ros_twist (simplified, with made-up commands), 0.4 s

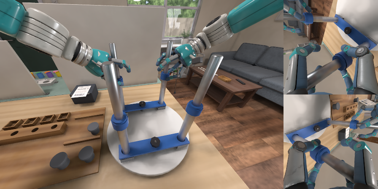R 531 -156 1014, 12 75 -65, 77 35 54, 64, tips 0 -39 123, 39 0 123, 0 39 123, -39 0 123. L 518 22 1015, 41 -65 -64, -85 0 -53, 64, tips 0 39 123, 39 0 123, 0 -38 123, -39 0 123. Base. Head -8 36. Camera 163 -13 1171, 80 -11 -59, -14 -99 0

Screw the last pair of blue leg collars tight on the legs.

right_twist: {linear: {x: -0.010, y: -0.002, z: 0.001}, angular: {x: -0.01, y: 0.00, z: 0.90}}
right_gripper: {position: 0.064}
right_thumb: {thumb_x: 0.000, thumb_y: 0.000, thumb_z: 0.000}
right_index: {index_x: 0.000, index_y: 0.000, index_z: 0.000}
right_middle: {middle_x: 0.000, middle_y: 0.000, middle_z: 0.000}
right_ring: {ring_x: 0.000, ring_y: 0.000, ring_z: 0.000}
left_twist: {linear: {x: 0.010, y: 0.011, z: -0.001}, angular: {x: 0.00, y: 0.02, z: 1.03}}
left_gripper: {position: 0.064}
left_thumb: {thumb_x: 0.000, thumb_y: 0.000, thumb_z: 0.000}
left_index: {index_x: 0.000, index_y: 0.000, index_z: 0.000}
left_middle: {middle_x: 0.000, middle_y: 0.000, middle_z: 0.000}
left_ring: {ring_x: 0.000, ring_y: 0.000, ring_z: 0.000}
cmd_vel: {linear: {x: 0.000, y: 0.000}, angular: {z: 0.000}}
head: {pan: 0.00, tilt: 0.00}
